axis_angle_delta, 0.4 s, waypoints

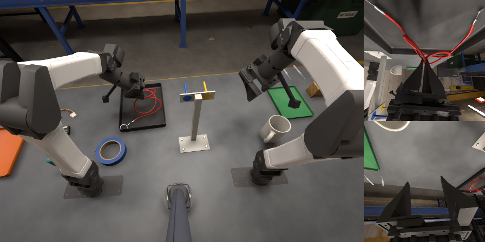R 311 -309 167, 29 16 -94, -53 85 -2, 75. L 403 139 79, 12 -65 -75, 99 2 13, 6. Camera -90 -4 632, 55 -3 -84, -6 -100 0

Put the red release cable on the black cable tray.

right position: 0.0 0.0 0.0; rotation: 0.04 0.23 0.97 0.1
left position: 0.8 -0.3 -4.4; rotation: 0.16 0.96 0.24 4.1; gripper: 0.0
